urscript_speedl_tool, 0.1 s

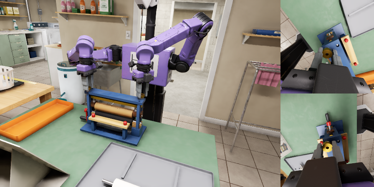R -252 343 834, 0 100 0, 37 0 93, 29. L 29 343 777, 0 100 0, -84 0 -54, 28. Base. Camera 586, 2 40 92, 100 -6 0

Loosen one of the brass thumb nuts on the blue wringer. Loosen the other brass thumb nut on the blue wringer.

speedl(in_tool([0.000, 0.000, 0.000, 0.00, 0.00, 1.87]), a=5) # right
rq_move(136) # right
speedl(in_tool([-0.001, 0.004, -0.001, 0.00, 0.00, 2.00]), a=5) # left
rq_move(141) # left
set_base([0.000, 0.000, 0.00])
